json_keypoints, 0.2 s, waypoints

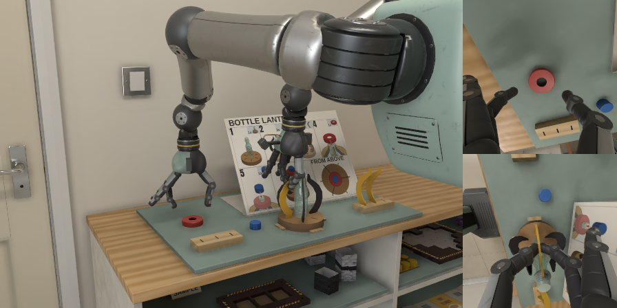R 509 36 132, 11 0 -99, 99 0 11, 0, tips 0 -9 144, 23 83 144, 0 5 146, -23 83 144. L 656 256 76, 0 0 -100, -39 -92 0, 74, tips 0 47 145, 23 -100 132, 0 -45 147, -23 -102 130. Base. Camera -399 685 458, 86 -46 -22, -47 -88 -1
{"right": {"points": [496.6, 35.9, 251.5, 499.6, 35.5, 131.1, 519.4, 35.6, 133.2], "thumb": [0.0, -8.8, 143.5], "index": [23.0, 83.2, 143.6], "middle": [0.0, 5.2, 145.7], "ring": [-23.0, 83.2, 143.6]}, "left": {"points": [656.1, 256.2, 196.1, 638.2, 212.8, 76.1, 674.3, 299.4, 76.1], "thumb": [0.0, 46.8, 145.0], "index": [23.0, -99.9, 131.6], "middle": [0.0, -44.8, 146.6], "ring": [-23.0, -101.6, 130.2]}, "base": [0.0, 0.0, 0.000]}

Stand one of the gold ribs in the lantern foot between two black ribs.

{"right": {"points": [496.5, 36.3, 242.7, 499.4, 35.9, 122.3, 519.3, 36.0, 124.4], "thumb": [0.0, 11.4, 131.9], "index": [23.0, 88.5, 139.7], "middle": [0.0, -26.8, 123.6], "ring": [-23.0, 88.5, 139.7]}, "left": {"points": [655.9, 256.2, 195.8, 637.9, 212.4, 75.8, 674.4, 299.8, 75.8], "thumb": [0.0, 47.2, 145.0], "index": [23.0, -102.7, 129.1], "middle": [0.0, -45.1, 146.6], "ring": [-23.0, -103.7, 128.8]}, "base": [0.0, -0.1, 0.000]}
